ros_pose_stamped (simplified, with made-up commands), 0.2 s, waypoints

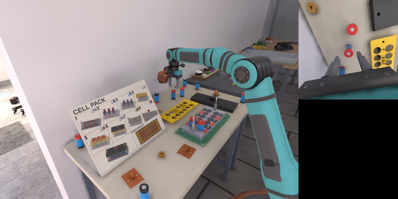R 780 -427 104, 0 0 -100, -98 18 0, 52. Base. Camera 284 624 605, 50 -73 -46, -84 -54 -5
pose: {position: {x: 0.7804, y: -0.4272, z: 0.1041}, orientation: {x: 0.641, y: -0.768, z: 0.000, w: 0.001}}
gripper: {position: 0.0521}
base: {forward: 0.0000, left: 0.0000, turn_left: 0.000}

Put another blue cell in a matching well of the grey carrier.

pose: {position: {x: 0.7790, y: -0.4253, z: 0.0855}, orientation: {x: 0.641, y: -0.768, z: 0.000, w: 0.001}}
